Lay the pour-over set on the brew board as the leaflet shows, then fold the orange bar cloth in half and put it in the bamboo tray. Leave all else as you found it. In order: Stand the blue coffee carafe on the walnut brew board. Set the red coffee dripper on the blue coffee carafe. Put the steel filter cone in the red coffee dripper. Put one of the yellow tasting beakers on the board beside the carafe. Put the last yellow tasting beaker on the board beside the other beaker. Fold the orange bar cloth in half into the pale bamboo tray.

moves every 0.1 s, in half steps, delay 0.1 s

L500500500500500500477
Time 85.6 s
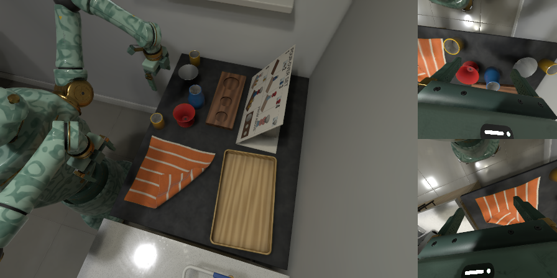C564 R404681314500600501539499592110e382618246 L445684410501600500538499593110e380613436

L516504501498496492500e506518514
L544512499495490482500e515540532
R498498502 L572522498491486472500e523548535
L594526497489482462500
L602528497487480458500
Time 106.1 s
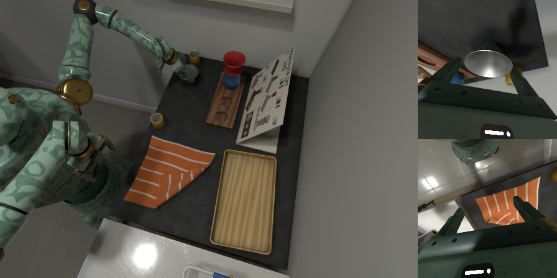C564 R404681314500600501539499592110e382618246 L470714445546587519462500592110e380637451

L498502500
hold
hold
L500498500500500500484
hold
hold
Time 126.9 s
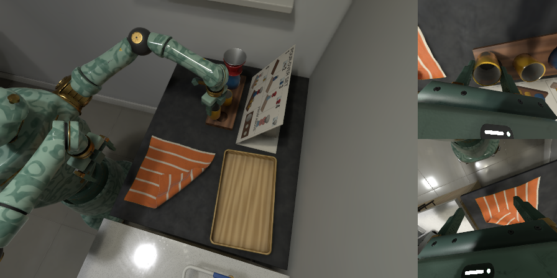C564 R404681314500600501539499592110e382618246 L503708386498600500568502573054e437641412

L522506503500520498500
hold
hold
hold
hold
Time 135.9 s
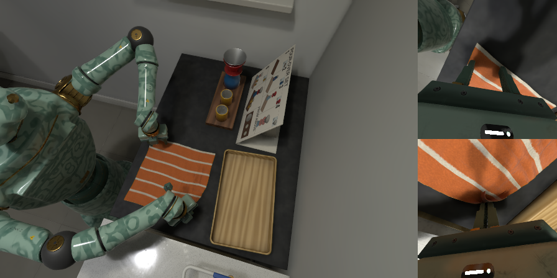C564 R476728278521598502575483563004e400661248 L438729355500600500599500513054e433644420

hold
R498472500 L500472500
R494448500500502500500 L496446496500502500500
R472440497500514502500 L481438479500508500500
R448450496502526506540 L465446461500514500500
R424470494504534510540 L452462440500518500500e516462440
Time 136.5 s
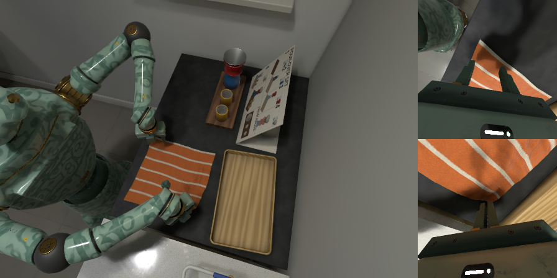C564 R473719278520598501578483560004e398655246 L437720353500600500599500510054e432638420

R406488493504536510540 L442480432500518502500e522468423
R398498491504538510511e463444455 L448490442500516502500e518474429
R396500493504538512500 L461494459500512500500e512482446
R396498495504538512500 L479496479
R396500495504538512500
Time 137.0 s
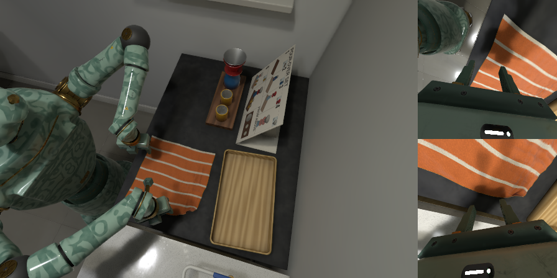C564 R450715276512599499594489531053e390640233 L425714338500600501600500496054e436630403

R398498495504536512500 L500500498
R402498495504534512500
R420498495504530510500
R444500496502522508500
R468500499
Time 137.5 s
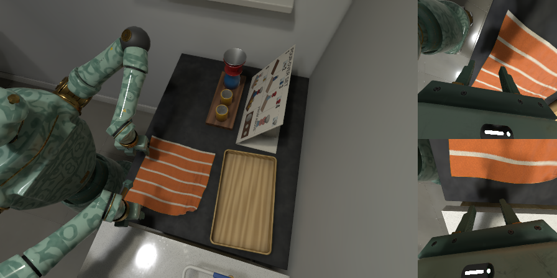C564 R424715275503600500600497499053e380630226 L424714337500600501600500495054e436629402

hold
hold
hold
hold
hold
R498500500500502500500 B502505497
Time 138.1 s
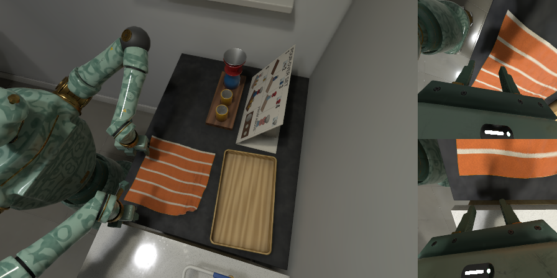C564 R421715274501600500600499495053e378628225 L424714337500600501600500495054e436630402

B506514491
R502500502500500500500 B511523484
B514531478
B517538474
B520543471
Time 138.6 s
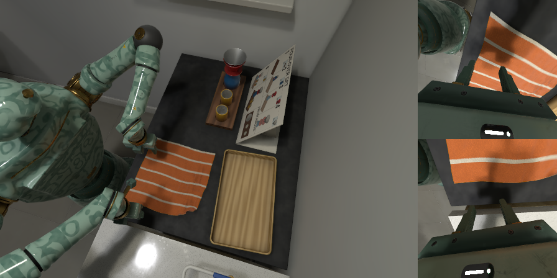C564 R426715277501600500599499489053e381628230 L433714340500600501599500490054e446629403

B522546469
B522547468
B521545469
B519541471
B517536475
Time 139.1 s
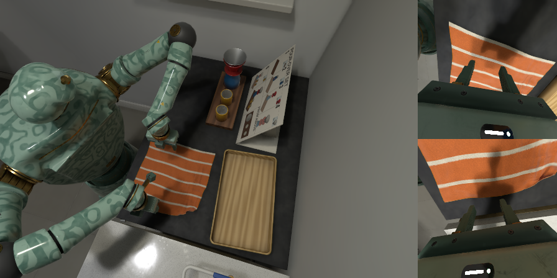C564 R440715283501600500597499477053e389628241 L454714344500600501598500478054e474630406

B514530480
B510522486
B505512492
hold
hold
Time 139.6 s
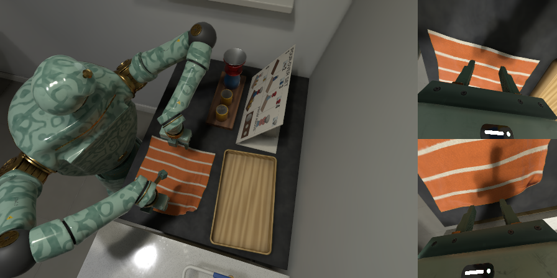C564 R447715285501600499596499472053e394628247 L464715346500600501596500473054e490630406

hold
L500500502
hold
hold
hold
R498518502 L502520502
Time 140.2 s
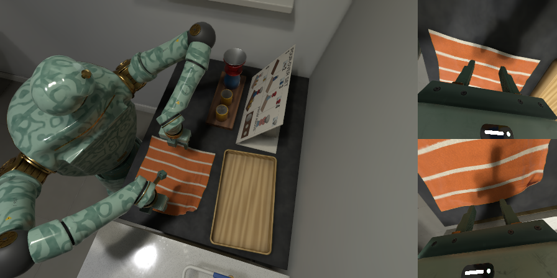C564 R446715285501600500596499472053e394628247 L464714346500600501596500473054e490630406

R498538506 L504540502e518536493
R498548506 L504550502500502500500e524556491
R498546506502500500500 L504550502e520550491
R496540504 L502544502
R496536502 L500536502498500498500
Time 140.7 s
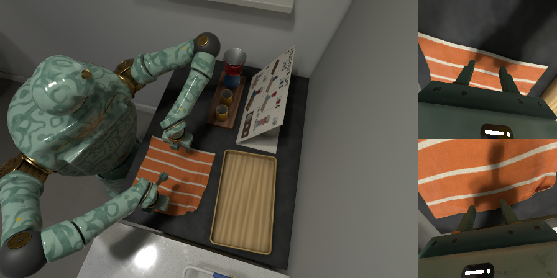C564 R446724286500600500596500472053e397634247 L465725346500600501596500472054e494639404

R498520502 L500522500
hold
R500502500
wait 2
R500502500
R500504500500500502500 L500504500
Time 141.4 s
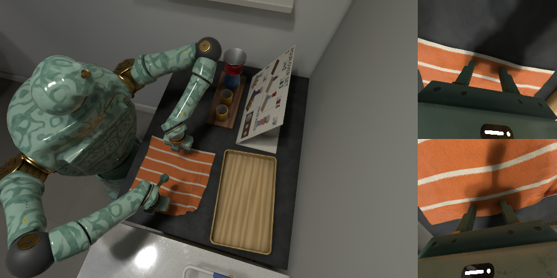C564 R445729287500600500596500472053e399636246 L465729346501600500596499472054e495641402

hold
hold
hold
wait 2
R500506500500500500490 L500506500500500502490
R500508500500500500490 L500508500500500502490
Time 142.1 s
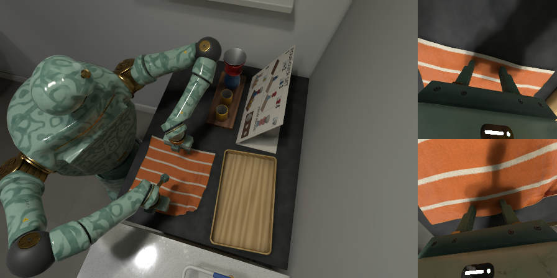C564 R445729287500600500596500472053e399636247 L465729346501600500596499472054e495641402

R500508500502500500490 L498508500500500500490
R500508500502500500490 L498508500500500500490
R500508500500500500490 L498508500500500502490
R500508500500500500490 L502508500500500502490
R500508500500500500490 L500508500500500500490
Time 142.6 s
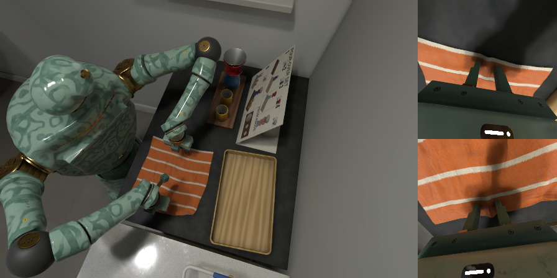C564 R445729287500600500596500472027e399636247 L465729346501600500596499471027e495641402

R500508500500500500490 L500508502500500500490
R500508498500500500490 L500508502500500502490
R500508498502500500491 L500508500500500502491
R500508498502500500491 L500508500500500500493
R500502500500500500495 L498504502500500500495
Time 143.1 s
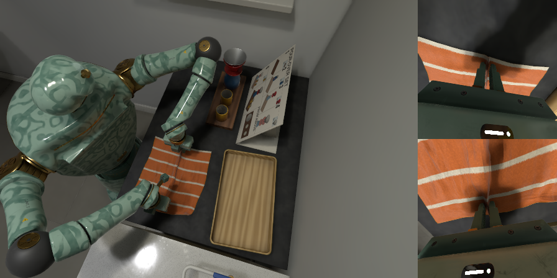C564 R445729287500600500596500472007e399636246 L465729346501600500596499471006e495641402

R500474500 L500474502
R500438500500500498500 L502438500e485464524
R500404502498500492500 L498406498496500494500e477446533
R500392502496500488500 L496392500492500488500e465434535
R502388502495500484500 L496388500491500484500e457430535
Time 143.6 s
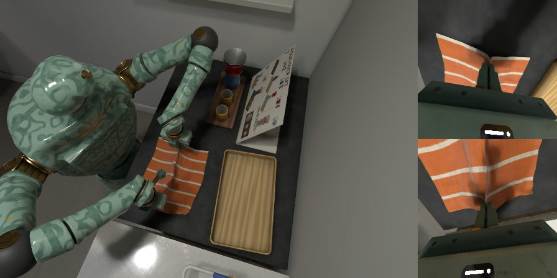C564 R446714287504600499596496472002e394629247 L465714346504600498596495472002e492634407

R506390500493502480500 L496388498491502482500e455436535
R510390498493500476500 L502388494489502478500e451440534
R522396495493498474500 L512394490489500474500e455448531
R555426480491496472500 L543424477487498472500
R589460465491496470500 L575458464485496470500
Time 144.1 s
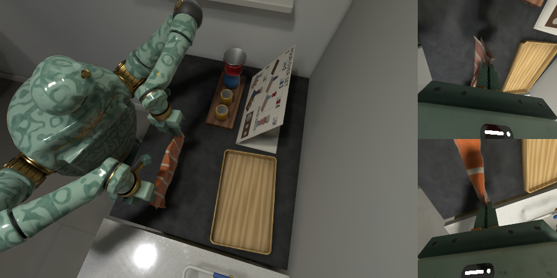C564 R450685286526596493593473474002e379614249 L466685344525596488592473473002e480617416

R609486455491494470500 L595484457487496470500
R612496453493492468500 L597496455487496470500e520518485
R610500453493492468500 L593498457485496470500e525524483
R609502455491494470500 L595500459485496472500e523524483
R611504459491494470500 L599502461487498472500e525530483
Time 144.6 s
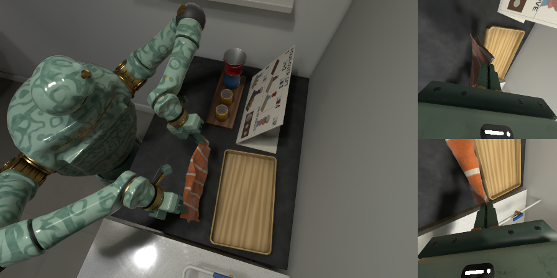C564 R479681274552585489582447481002e386621247 L491682333550584478582446481002e482619414

R611508463493494470500 L603506465489500472500e526536487
R609512469493496472500 L603510469489500472500e528542493
R603514477495498472500 L601512475489502474500e528548499
R597514483495500474500 L597514481491504476500e524546499
R593514483495500476500 L593514483493504478500e522544501
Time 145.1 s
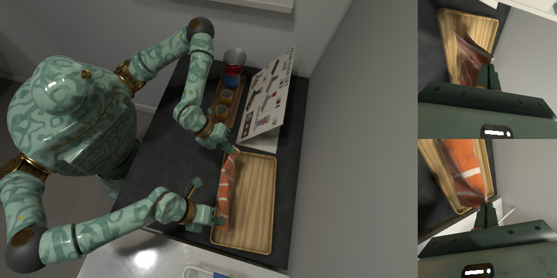C564 R508684265572568487567427487002e400633249 L519684325568567470566426487003e489629411

R593514483495500478500 L591514483493504478500
R593516485495500478500 L591514483493504478500
R591516485495500476500e555558546 L591514483493504480500
R589514485495498476500 L589512483493504480500
R576510488495498480500 L576510486493504480500
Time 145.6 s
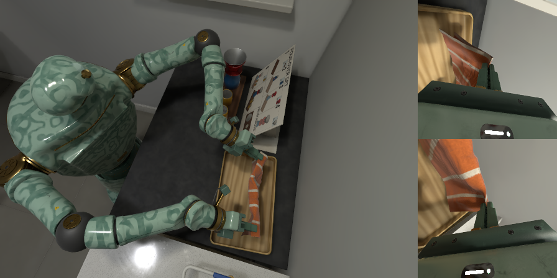C564 R533687261584552484551414490002e414648259 L544688320578551464551414489002e494639410

R560508490497500484500 L558508490495502484500
R534504495 L532504495
L510500498498502496500
hold
R500502500500500498500
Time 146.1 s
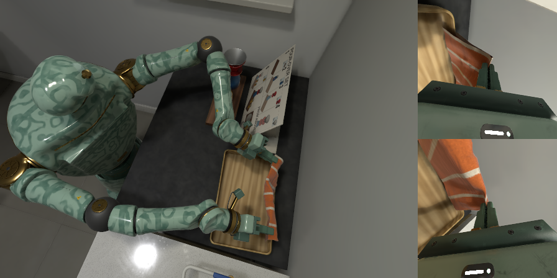C564 R543689259588544483543410491002e423660270 L555689318582542461542410491002e496644407

L498500500
hold
hold
R498498502
hold
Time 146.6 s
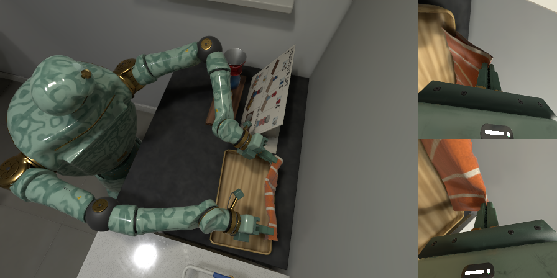C564 R544689259588544483543410491002e423660271 L555689318582542461542410491002e496645408

hold
hold
hold
hold
hold
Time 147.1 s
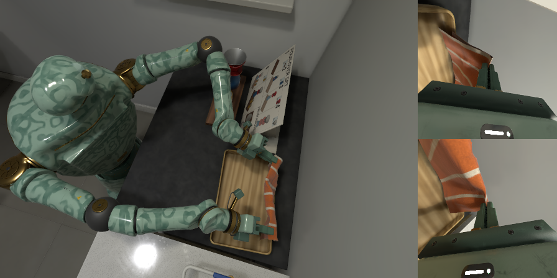C564 R544689259588544483543410491002e423660271 L555689318582542461542410491002e496645408

hold
hold
hold
hold
hold
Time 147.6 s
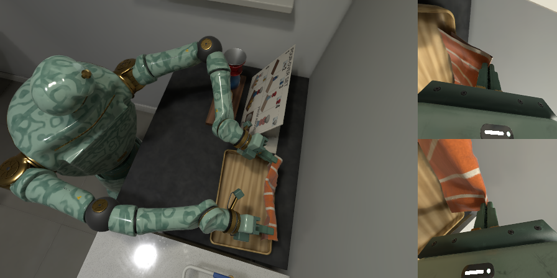C564 R544689259588544483543410491002e423660271 L555689318582542461542410491002e496645408

hold
hold
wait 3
R496502500 L498502500500498502500
R488522502500500506500 L488520502502498506500
R478542501502500514500 L476540503504498512500e504514498
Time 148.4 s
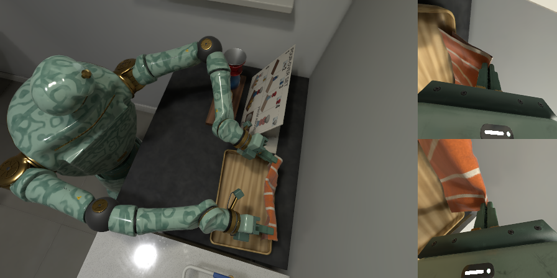C564 R543690259588544483543410491002e423660270 L555690318582543462543410491002e496645407

R466552505503500518500 L466550507505498516500
R458552507505500518500 L458550509505496518500
R450546508505500520500e479480467 L450546510507496518500
R444544510503500522500e479478469 L446542510507496520500
R442542512503500522500e479484469 L444540512507496522500
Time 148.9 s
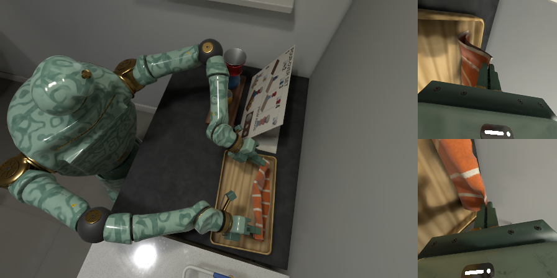C564 R534703260581557485556418489002e419658263 L545702320576556466555418489002e497647406

R444542512505500524500e483490475 L444540512507496522500
R444542510505500526500 L444540510509496524500
R446542512505500528500 L444540510509496526500
R446540510507500528500 L446540512511496528500
R448538512507500530500 L450538512511498528500
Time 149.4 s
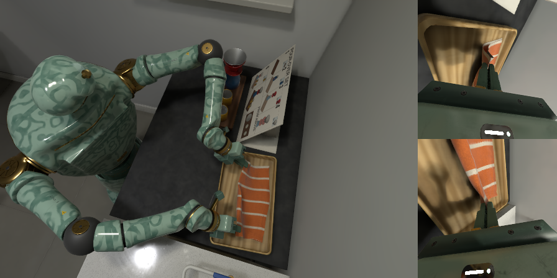C564 R519714263566574487573433486002e415656256 L530714323563573473573433486002e497645404

R454534511505500530500 L454534509511498528500
R462528509505500526500 L460528507509496526500e502506492
R476516505503500516500 L476516505505498516500e502508496
hold
hold
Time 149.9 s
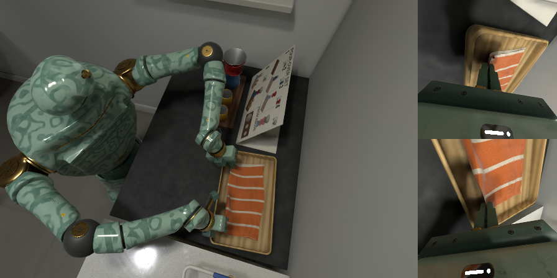C564 R508723265547588491586452483002e414657255 L519722325545587482586452483002e497646401

L498498500
hold
hold
R498498500500500500514 L498498502500500500514
hold
L500500500
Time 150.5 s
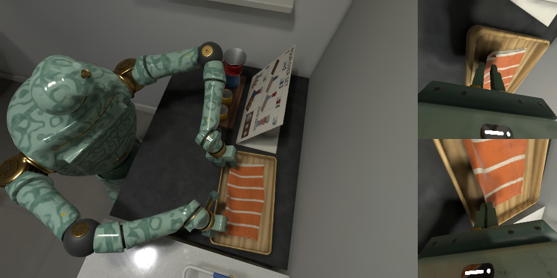C564 R508723265546588491587453483015e414657256 L519722325544588482586453483016e497645401

hold
hold
R494486502 L494484502500500498500
R484464503500500498500 L484464503
R474444505 L474444507498500498500
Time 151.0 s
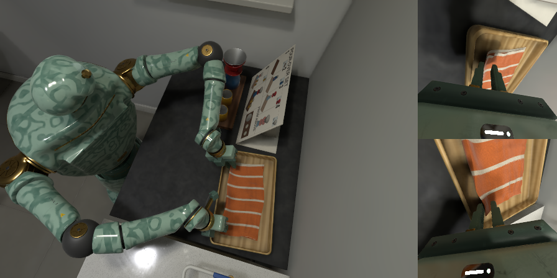C564 R507721265546588491587453484016e414656255 L519720325545587482586452483016e496645401

R466432507498500496500 L468432509498500496500
R464430509498500496500e465438481 L464430509498500496500e486462516
R460430509500500496540 L460430507498502496540e483464517
R458430509500500496540 L460430507498500496540e480458513
R458430509500500496540 L460430509498500496540e476454511
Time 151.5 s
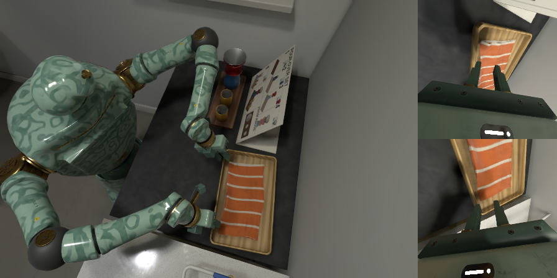C564 R498703267550586491584449484043e405642249 L509702327548585480584449483043e492635406

R464440507500502498540 L464440507500500496540e480462509
R474454507500502498540 L472454505500500498540
R484472503500500500520 L484472503500500498514
R492488502 L494488502
hold
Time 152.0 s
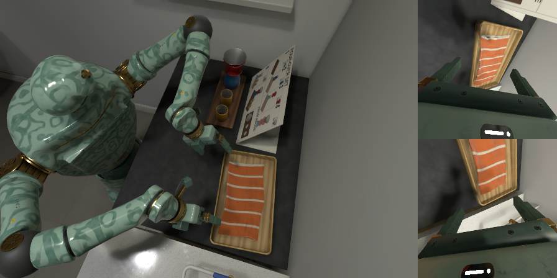C564 R491690269552585490583447484109e397632247 L502690328551584479583446484110e487625408

hold
hold
hold
hold
hold
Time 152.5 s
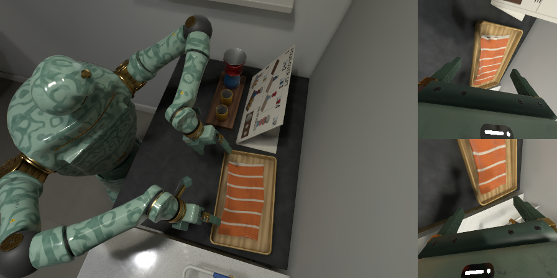C564 R490690269552585490583447484109e396632247 L502690328551584479583446484110e487625408

hold
hold
hold
hold
